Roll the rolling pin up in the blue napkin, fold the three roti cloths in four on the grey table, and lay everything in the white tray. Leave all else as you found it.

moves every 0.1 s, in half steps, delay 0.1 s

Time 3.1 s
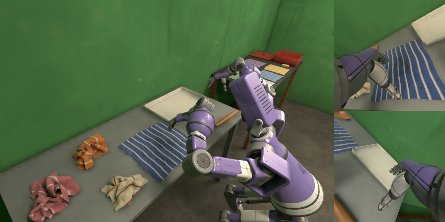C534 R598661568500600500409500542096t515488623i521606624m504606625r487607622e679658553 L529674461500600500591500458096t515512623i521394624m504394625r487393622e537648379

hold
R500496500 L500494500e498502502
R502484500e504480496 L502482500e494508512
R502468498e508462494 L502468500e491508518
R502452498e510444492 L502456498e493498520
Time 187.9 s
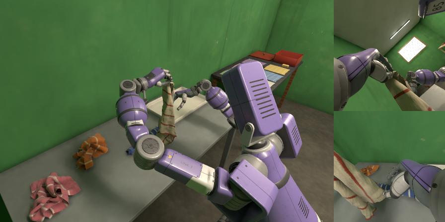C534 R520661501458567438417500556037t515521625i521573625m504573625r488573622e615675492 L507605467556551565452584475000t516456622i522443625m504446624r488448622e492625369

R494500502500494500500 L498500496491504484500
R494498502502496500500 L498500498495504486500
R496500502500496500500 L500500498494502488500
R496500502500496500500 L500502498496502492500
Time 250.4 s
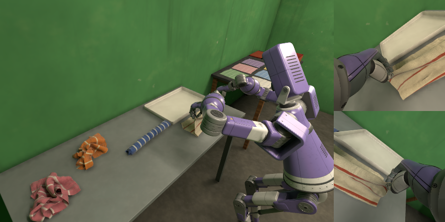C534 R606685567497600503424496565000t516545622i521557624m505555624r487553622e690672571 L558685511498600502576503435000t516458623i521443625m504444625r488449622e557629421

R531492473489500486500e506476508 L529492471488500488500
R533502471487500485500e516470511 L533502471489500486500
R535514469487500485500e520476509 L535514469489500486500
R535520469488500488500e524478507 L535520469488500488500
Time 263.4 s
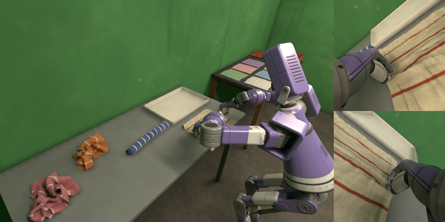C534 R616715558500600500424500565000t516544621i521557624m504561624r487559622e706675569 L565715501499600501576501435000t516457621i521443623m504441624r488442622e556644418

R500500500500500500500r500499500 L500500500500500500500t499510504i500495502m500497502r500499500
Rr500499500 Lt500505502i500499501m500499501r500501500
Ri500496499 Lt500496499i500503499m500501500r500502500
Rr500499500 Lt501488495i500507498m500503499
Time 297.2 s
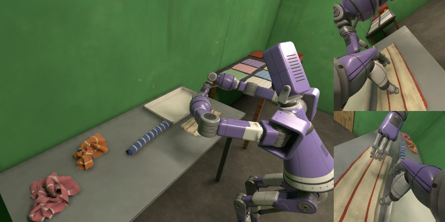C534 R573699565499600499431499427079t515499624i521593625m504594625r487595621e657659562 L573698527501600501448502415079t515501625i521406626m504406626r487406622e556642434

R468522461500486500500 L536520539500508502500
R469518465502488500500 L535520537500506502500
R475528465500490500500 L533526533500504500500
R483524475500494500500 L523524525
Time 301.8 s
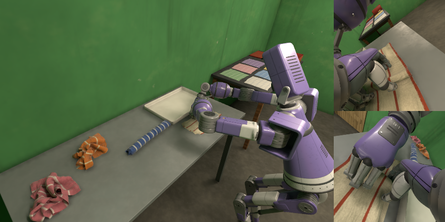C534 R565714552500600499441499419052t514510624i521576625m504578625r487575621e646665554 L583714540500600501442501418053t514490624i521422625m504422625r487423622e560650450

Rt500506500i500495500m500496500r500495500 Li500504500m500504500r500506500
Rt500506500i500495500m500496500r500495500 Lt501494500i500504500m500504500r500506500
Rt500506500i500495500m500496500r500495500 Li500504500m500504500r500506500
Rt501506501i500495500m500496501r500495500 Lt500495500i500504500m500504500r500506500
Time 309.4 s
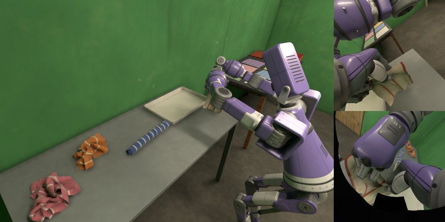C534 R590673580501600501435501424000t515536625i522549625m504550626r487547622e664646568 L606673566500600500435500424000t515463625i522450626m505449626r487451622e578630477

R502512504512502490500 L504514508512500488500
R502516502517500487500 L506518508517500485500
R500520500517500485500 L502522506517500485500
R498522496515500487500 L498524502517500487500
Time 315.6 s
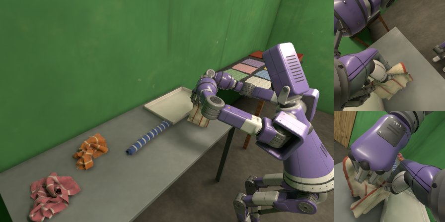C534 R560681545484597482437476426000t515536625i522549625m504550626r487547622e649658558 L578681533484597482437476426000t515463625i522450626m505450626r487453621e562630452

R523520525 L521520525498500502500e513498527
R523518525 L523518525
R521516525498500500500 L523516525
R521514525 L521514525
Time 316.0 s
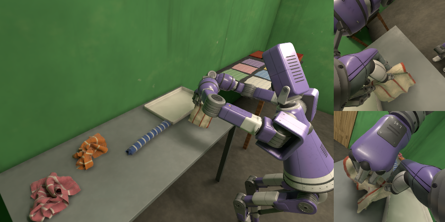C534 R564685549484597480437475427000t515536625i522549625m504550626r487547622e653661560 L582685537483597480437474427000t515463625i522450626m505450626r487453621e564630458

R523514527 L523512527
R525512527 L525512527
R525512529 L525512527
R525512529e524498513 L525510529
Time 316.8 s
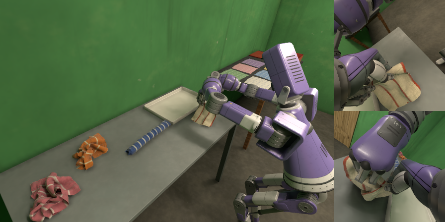C534 R574691561484597480437474427000t515536625i522549625m504550626r487547622e661664564 L591691549483597480437474427000t515463625i522450626m505450626r487453621e571634469

R523522525 L523520527e521508529
R523524525 L521524525e521506527
R523528525 L523528525
R521528525 L523528525
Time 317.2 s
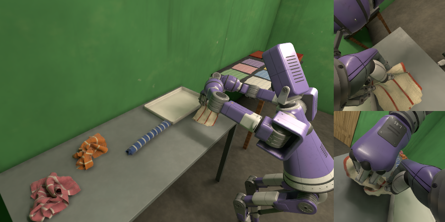C534 R579695566484597480437474427000t515536625i522549625m504550626r487547622e664666565 L596695554483597480437474427000t515463625i522450626m505450626r487453621e575636475

R521532525 L521530525
R523528527 L523528527
R523526527 L523528525
R525526527 L523526525e525532527
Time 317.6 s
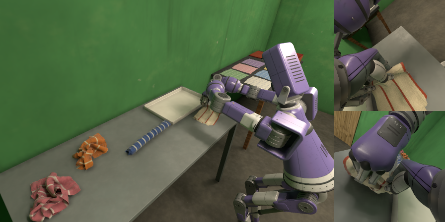C534 R583701571484597480437474427000t515536625i522549625m504550626r487547622e666667566 L600700559483597480437474427000t515463625i522450626m505450626r487453621e579639480

R525524527 L523524527e527538525
R525522527 L525522529e531536525
R525520529 L525518529e535524525
R525520529 L527520527
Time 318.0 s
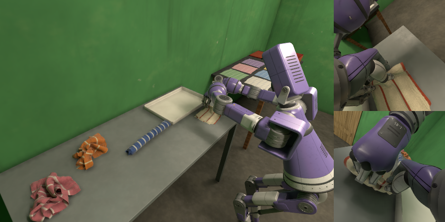C534 R588706577484597480437474427000t515536625i522549625m504550626r487547622e668669566 L605706565483597480437474427000t515463625i522450626m505450626r487453621e585646486

R523518527 L525518527
R521516523 L521516525
R517512519502500500500 L515510519
R512506512 L512506512
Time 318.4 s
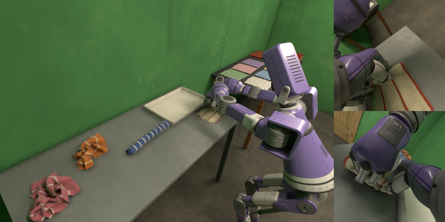C534 R593709582484597480437474427000t515536625i522549625m504550626r487547622e669669566 L610709570483597480437474427000t515463625i522450626m505450626r487453621e593650491

hold
hold
hold
R500504502 L502504502
R502506504 L504506504
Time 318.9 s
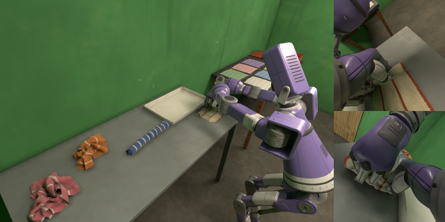C534 R594710584484597480437474427000t515536625i522549625m504550626r487547622e670669567 L611710571483597480437474427000t515463625i522450626m505450626r487453621e595650492

R504508506 L506508506
R506508508 L504508508
R506506508 L506506508
R506504506t504534484i497480490 L506502506
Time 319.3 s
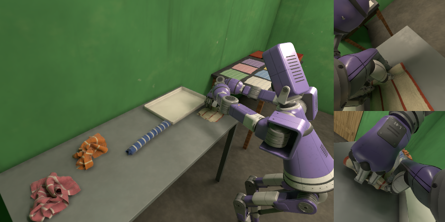C534 R594711585483597480437474427000t515536625i522549625m504550626r487547622e669668566 L612711573483597480437474427000t515463625i522450626m505450626r487453621e598651494

R506502504t503527489i498486493m500493496r500502500 L506500506t503474489i498514494m499507496r500498500
R506502506t501515496i499497498m500499498r500505500 L504500504t501487496i499504497m499500498r500495500
R506502506t501500500i501509501m500508500r500510500 L506500504t500501500i499493500m499492500r500489501
R504500506t501502500i502504500m501504500r500506500 L504500504t500499500i499495500m500496500r500494500
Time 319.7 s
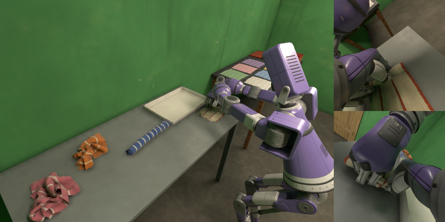C534 R595712586483597480437474427000t514537624i519550625m503550626r487548622e669668567 L613712574483597480437474427000t515463625i522450626m504450625r487452621e600652495

R504500504t500495500i501509500m501508500r500508500 L504500506t501506500i499492499m500492500r500492500
R504498504t500498500i500503499m501503499r500503500 L504500504t501503500i500496500m500497500r500498500
R504500504t500493500i500507500m500507500r500507500 L504500504t500508500i500493500m500493500r500493500
Rt500498500i500501500m500501500r500503500 Lt500503500i500498500m500498500r500497500
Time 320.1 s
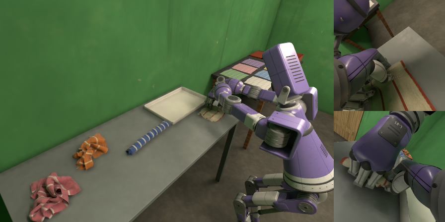C534 R597712587484597480437474427009t515535625i521559625m504559625r487558621e669668567 L614712575483597480437474427009t515465624i521441625m504441625r487441622e602652496

R500500502t500493500i500506500m500506500r500507500 L502502502t500507500i500494500m500493500r500492500
Rt500493500i500507500m500507500r500508500 L502502502t500507500i500494500m500493500r500493500
Lt500506500i500494500m500494500
R502500500
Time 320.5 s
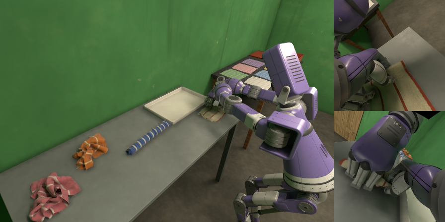C534 R597712587483597480437474427021t515529625i521565625m504565625r487565622e669668567 L614712575483597480437474427022t515472624i521435625m504434625r487434622e603652496

hold
hold
hold
R498496500t500499500 L500496500t500501500r500499500
R498492502t500498500i500502500m500501500r500502500 L502490502t500502500i500498500m500498500r500498500
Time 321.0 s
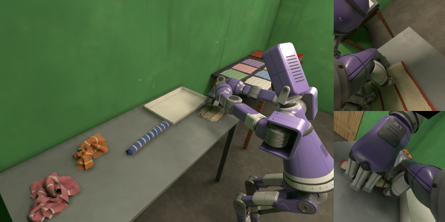C534 R597712588483597480437474427028t515526625i521568625m504569625r487569622e669668567 L614712575483597480437474427028t515474624i521432625m504431625r487431622e604652496

R498484502502502498500 L502482502502498498500
R500476504504504496500t500498500m500502500 L504476502t500503500i500497500m500497500r500497500
R500470504506504496500t500497500i500502500m500502500r500502500 L502470500504496496500
R502468504504504496500m500502500 L502466498506496496500t500503500i500498500m500498500r500497500
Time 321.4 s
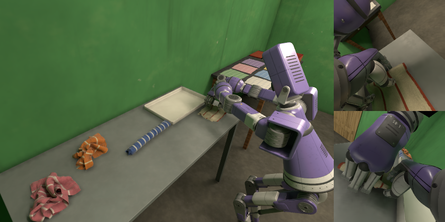C534 R597708588485597482435477427031t515524624i521570625m504570625r487571622e670667567 L615708576484597481438475426033t515477624i521429625m504429625r487429622e603650496

R506466504504506498500t500497500i500503500m500503500r500503500 L498466494506494494500i500498500m500498500
R508464506502510498500i500502500r500502500 L495464486508490494500t500503500i500497500m500498500r501498500e445476474
R514462509502514498500t501497500i500503500m500503500r500503500e539488516 L485460471510486492500t500503500i500497500m500497500r501498500e422472455
R518458509502518498500 L474458453512482490500r500498500e405470434
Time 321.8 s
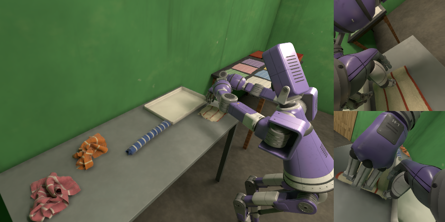C534 R598701590486598486431480431037t514521624i521573626m504573625r487574622e674665569 L615701574488598486441482421039t515480624i521426625m504426625r488426622e595647492

R522456511502522498500t500496500i500503500m500503500r500503500 L462458438512480490500t500503500i500497500m500497500r500497500
R526458511500524498500t500498500m500502500r500501500 L457458428512478490500r500497500
R528460511500526498500t500496500i500503500m500503500r500503500 L453460424512476490500t500503500i500497500m500497500r500497500
R528462509500526500500t500498500 L451460424512474492500
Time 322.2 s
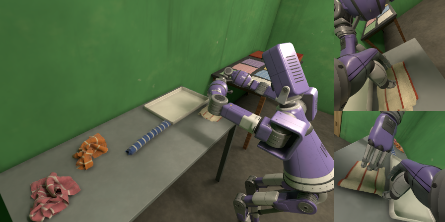C534 R603692592485598489421482442044t515518624i521576626m504576625r487577622e684663572 L607692562496600494453493412045t514483624i521423625m504423625r488423622e575641476

R524466505500526500500t500497500i500503500m500503500r501503500 L451466428508472494500t501503500i500498500m500497500r500498500e444470406
R524470505500526500500 L451468434506472496500i500498500r500498500e457470416
R522472501500524500500t500497500i500503500m500502500r500502500 L450472440502474498500t500503500i500498500m500498500r500498500e467472425
R524476499500522500500m500502500r500502500 L450476442500474498500i500498500m500498500r500498500e475478429
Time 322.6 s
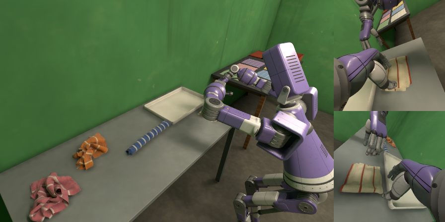C534 R607685593484598493411482458050t515515624i521579626m504579626r488580622e695661574 L597685548500600501471501404050t515486624i521421625m504420625r488420622e563635457

R524474497500524502500t500498500i500502500m500502500r500503500 L446474444502472500500t500502500i500498500r500498500
R526476497500524502500t500498500i500502500m500502500 L446476444502470500500t500502500i500498500m500498500r500497500
R526478495500524502500t500498500m500502500r500502500 L446478446502470500500t500502500i500498500
R526476493500524502500t500498500i500502500m500502500r500502500 L444476446502470500500t500502500i500498500m500498500r500498500
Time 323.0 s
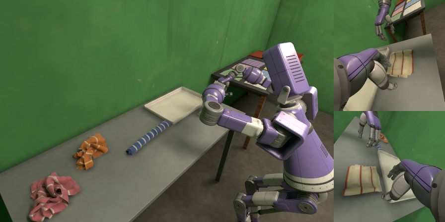C534 R612680593482598496406481473055t515512624i521582626m504582626r488582622e705659574 L587680536500600503491502400055t515488624i521418625m504418625r488417622e559631442

R526478491500524502500t500498500 L442478448502470500500t500502500e495484436
R528478489500524502500t500498500i500502500m500502500r500502500 L440478446502468500500t500502500i500498500m500498500r500498500
R531480487500524502500 L440480448502466500500
R531480487500524504500t500498500i500502500m500502500r500502500 L438480448502466502500t500502500i500498500m500498500
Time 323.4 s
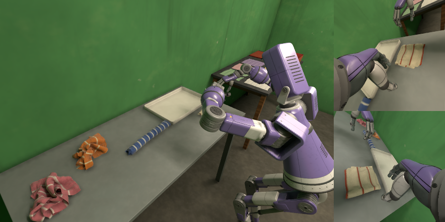C534 R618676591480598499403480490059t515510624i521584626m504584625r488584622e715657572 L575675525499600505513505401059t515490624i521416625m504416625r488415622e557629428

R531484485498524504500r500501500 L436484447502466502500r500499500
R531486483498524504500r500501500 L434484447502464500500r500499500
R533486481500526504500m500501500 L432484449502462500500e506496448
R533488479500526504500t500499500i500501500r500501500 L432486451502462502500t500501500i500499500m500499500r500499500e508494456
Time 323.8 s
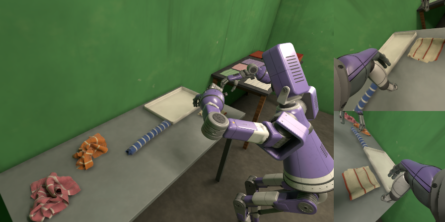C534 R624672588477597502403477507062t515508625i521585626m504585625r488586622e726653569 L561672514497600506538507408062t515492624i521415625m504415625r487414622e558629415

R531490479500524504500 L434490453502464502500e508498460
R527494481500520504500 L440494458502468502500
R519494487500516504500 L453494468502476502500
R512498490498510502500 L471496481500486500500
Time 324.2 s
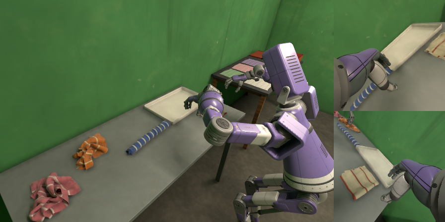C534 R631670584475597507406474523063t515508625i521586626m504586625r488586622e736648565 L548670504495600507559509420063t515492624i521414625m504414625r487414622e559629406

L484498491500492500500
hold
R500500500500500500500
hold
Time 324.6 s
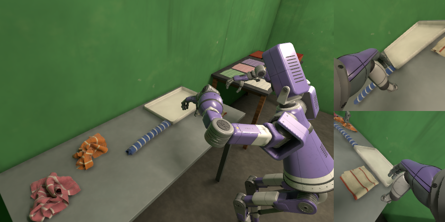C534 R632670583475596507407474526063t515508625i521586626m504586625r488586622e738646563 L545669502494600507563509423064t515492624i521414625m504414625r487414622e559630404

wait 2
B500501500
B500503500
B501506500
B501508500
B501510500
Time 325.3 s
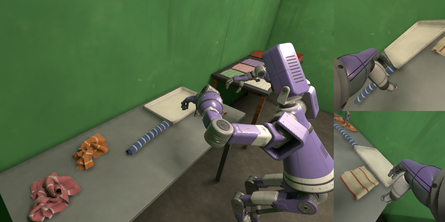C534 R631670583474596507407474526063t515508625i521586626m504586625r488586622e738646563 L545669502494600507563509423064t515492624i521414625m504414625r487414622e559630404

B501512500
B501515500
B501518500
B501520500
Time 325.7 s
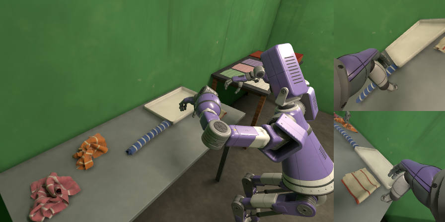C534 R627670579474596507407474526063t515508625i521586626m504586625r488586622e734646559 L541669498494600507563509423064t515492624i521414625m504414625r487414622e555630400

B502521500
B502523499
B502525499
B502527500
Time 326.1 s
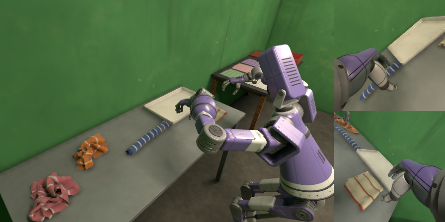C534 R621670573475596507407474526063t515508625i521586626m504586625r488586622e728646553 L535669492494600507563509423064t515492624i521414625m504414625r487414622e549630395

B503529500
B503531500
B503533500
B503534500
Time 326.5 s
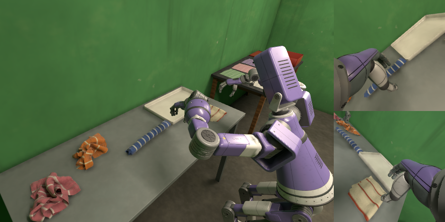C534 R613670565475596507407474527063t515508625i521586626m504586625r488586622e720646545 L527669484494600507563509423064t515492624i521414625m504414625r487414622e541630386

B503535499
B503537499
B503537500
B503539500
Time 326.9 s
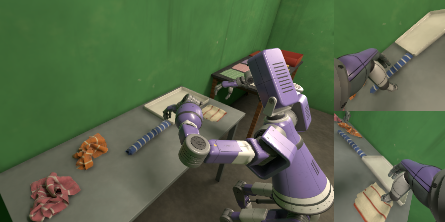C534 R603670555475596507407474527063t515508625i521586626m504586625r488586622e710646535 L517669475494600507563509423064t515492624i521414625m504414625r487414622e530630377

B503540500
B503541500
B503541500
B503542499
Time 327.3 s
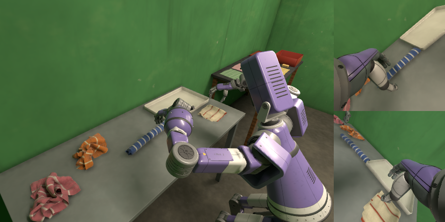C534 R591670543475596507407474527063t515508625i521586626m504586625r488586622e698646523 L505669463494600507563509423064t515492624i521414625m504414625r487414622e519630365

B504543499
B504543500
B504544500
B503544500
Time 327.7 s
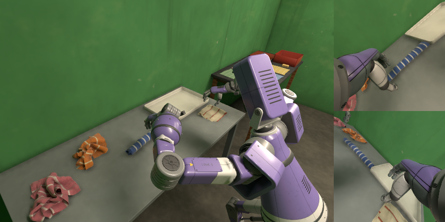C534 R579670531475596507407474527063t515508625i521586626m504586625r488586622e686646511 L492669451494600507563509423064t515492624i521414625m504414625r487414622e506630353

B503543499
B504542499
B504542499
B504543500
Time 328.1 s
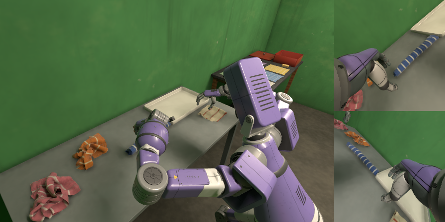C534 R567670519475596507407474527063t515508625i521586626m504586625r488586622e673646499 L480669439494600507563509423064t515492624i521414625m504414625r487414622e493630341

B503542500
B503541500
B503540500
B503538500
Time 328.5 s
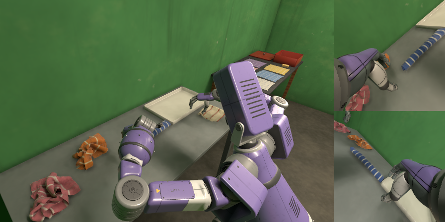C534 R554670507475596507407474527063t515508625i521586626m504586625r488586622e661646486 L467669427494600507563509423064t515492624i521414625m504414625r487414622e481630329

B503539499
B503536499
B503536500
B503534500
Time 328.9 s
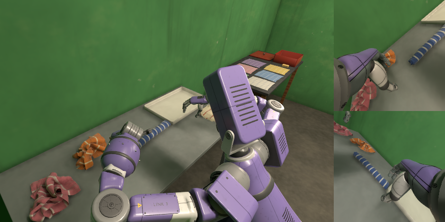C534 R543670496475596507407474527063t515508625i521586626m504586625r488586622e650646476 L456669416494600507562509422064t515492624i521414625m504414625r487414622e470630318

B503533500
B503531500
B502529500
B502527500
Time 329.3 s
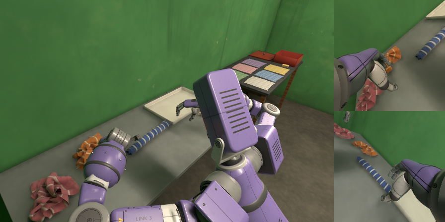C534 R533670487475596507407474527063t515508625i521586626m504586625r488586622e640646466 L446669407494600507563509422064t515492624i521414625m504414625r487414622e460630309

B502525499
B502524499
B502521500
B502519500
